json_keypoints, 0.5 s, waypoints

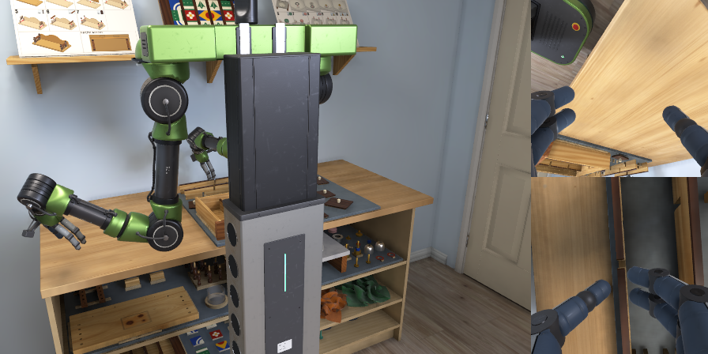R 780 -130 80, 5 -34 -94, -100 -2 -5, 16, tips 0 -17 146, 12 16 147, -12 16 147. L 257 503 136, 23 -40 -89, 86 51 0, 83, tips 0 50 146, 12 -50 147, -12 -49 147. Base. Camera -1050 495 723, 85 -43 -32, -45 -89 -1
{"right": {"points": [774.2, -89.6, 192.5, 798.5, -129.8, 80.6, 762.4, -130.3, 78.8], "thumb": [0.0, -17.1, 145.7], "index": [11.5, 16.2, 146.7], "middle": [-11.5, 16.2, 146.7]}, "left": {"points": [228.5, 550.2, 242.5, 300.8, 528.8, 135.9, 212.2, 476.3, 136.1], "thumb": [0.0, 50.4, 145.8], "index": [11.5, -49.8, 146.7], "middle": [-11.5, -49.5, 146.6]}, "base": [0.0, 0.0, 0.000]}

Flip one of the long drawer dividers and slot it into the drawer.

{"right": {"points": [774.9, -88.5, 170.8, 790.7, -129.5, 58.7, 770.7, -129.7, 57.7], "thumb": [0.0, -9.0, 145.7], "index": [11.5, 9.1, 146.7], "middle": [-11.5, 8.2, 146.6]}, "left": {"points": [228.8, 549.9, 242.6, 301.2, 528.6, 136.0, 212.2, 475.8, 136.2], "thumb": [0.0, 50.7, 145.8], "index": [11.5, -49.4, 146.1], "middle": [-11.5, -49.8, 146.6]}, "base": [0.0, 0.4, 0.000]}
